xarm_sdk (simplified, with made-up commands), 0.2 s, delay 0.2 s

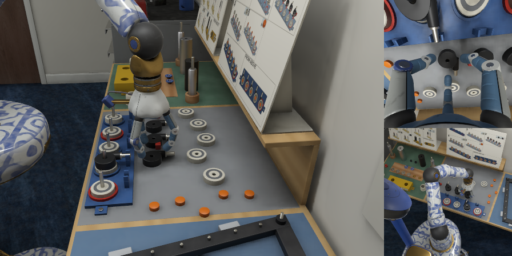R 485 -30 48, 0 -1 -100, 59 80 -1, 55, tips 0 -35 146, 31 18 146, -31 18 146. Base. Camera 490 -719 479, 12 86 -49, 99 -13 1
arm.set_servo_cartesian([484.5, -30.0, 47.9, -179.6, 0.1, 143.6])
arm.set_gripper_position(328)
arm.move_thumb(0.0, -35.2, 146.4)
arm.move_index(30.7, 17.7, 146.2)
arm.move_middle(-30.9, 17.9, 146.5)
base.move(0.0, 0.0, 0.0)

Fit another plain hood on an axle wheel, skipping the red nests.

arm.set_servo_cartesian([484.9, -30.9, 25.8, -179.6, 0.2, 143.6])
arm.set_gripper_position(326)
arm.move_thumb(0.0, -34.9, 146.3)
arm.move_index(31.0, 18.1, 146.1)
arm.move_middle(-31.0, 18.1, 146.4)
